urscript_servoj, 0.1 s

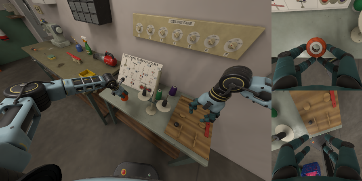R joints 98 78 -93 127 -86 93 9, 376 -286 267, 0 0 -100, -77 -64 0, 39, tips 19 -27 131, 19 28 131, -19 27 131, -19 -27 131. L joints 82 40 -101 87 -104 53 -67, 584 149 127, 32 -19 -93, -50 -87 0, 44, tips 19 29 131, 19 -31 131, -19 -10 126, -19 9 126. Torso joints 701. Base. Camera 133 6 673, 68 5 -74, 8 -100 0
servoj([1.7033, 1.3610, -1.6162, 2.2199, -1.4945, 1.6199, 0.1622]) # right
rq_move(166) # right
set_thumb([0.019, -0.027, 0.131]) # right
set_index([0.019, 0.028, 0.131]) # right
set_middle([-0.019, 0.027, 0.131]) # right
set_ring([-0.019, -0.027, 0.131]) # right
servoj([1.4258, 0.6895, -1.7651, 1.5114, -1.8230, 0.9167, -1.1766]) # left
rq_move(154) # left
set_thumb([0.019, 0.029, 0.131]) # left
set_index([0.019, -0.031, 0.131]) # left
set_middle([-0.019, -0.010, 0.126]) # left
set_ring([-0.019, 0.009, 0.126]) # left
set_torso([0.701])
set_base([0.000, 0.000, 0.0000])

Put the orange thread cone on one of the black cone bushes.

servoj([1.7024, 1.3615, -1.6171, 2.2203, -1.4962, 1.6183, 0.1620]) # right
rq_move(167) # right
set_thumb([0.019, -0.028, 0.131]) # right
set_ring([-0.019, -0.026, 0.131]) # right
servoj([1.5440, 0.6642, -1.7364, 1.5855, -1.7645, 1.0394, -1.1102]) # left
rq_move(187) # left
set_thumb([0.019, 0.013, 0.127]) # left
set_index([0.019, -0.008, 0.125]) # left
set_ring([-0.019, 0.008, 0.126]) # left
set_base([0.000, 0.000, 0.0001])
